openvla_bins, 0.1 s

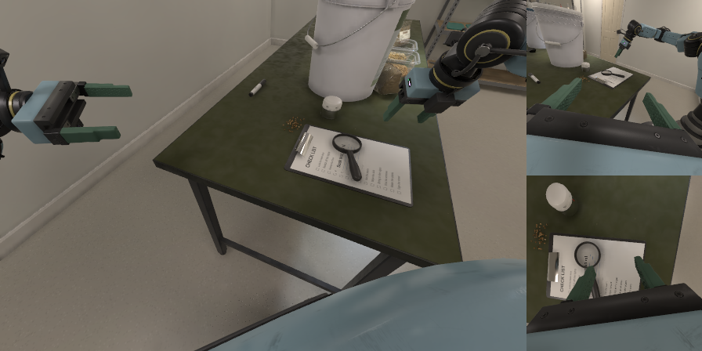R 335 -140 497, 2 30 95, 100 7 -5, 70. L -263 -118 380, 97 -8 21, 19 80 -57, 110. Camera 418, 0 -66 -75

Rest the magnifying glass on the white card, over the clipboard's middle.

done
